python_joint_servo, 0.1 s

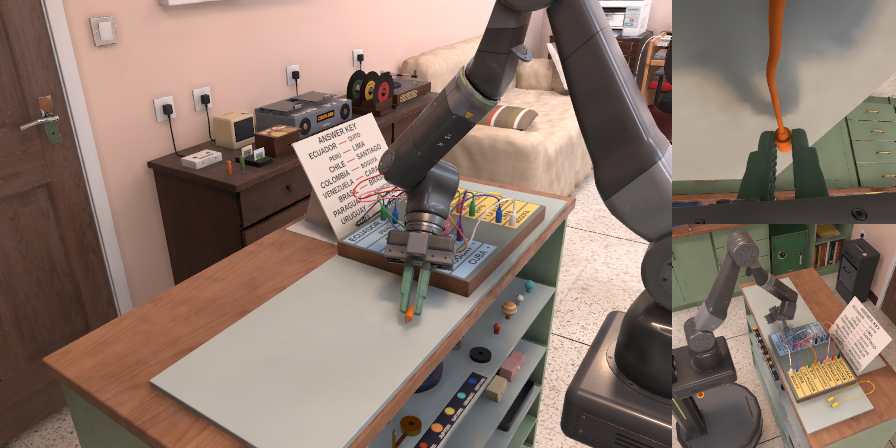R joints -2 41 98 48 65 44, 422 119 45, -21 66 -72, -95 -30 0, 11. Torso joints 464. Base. Camera 38 799 562, 56 -71 -43, -80 -60 -4
arm.servo_j([-0.038, 0.712, 1.714, 0.830, 1.131, 0.772])
arm.gripper.move(0.011)
torso.move(0.464)
base.move(0.000, 0.000, 0.000)

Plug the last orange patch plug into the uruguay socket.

arm.servo_j([-0.081, 0.585, 1.721, 0.703, 1.121, 0.906])
arm.gripper.move(0.000)
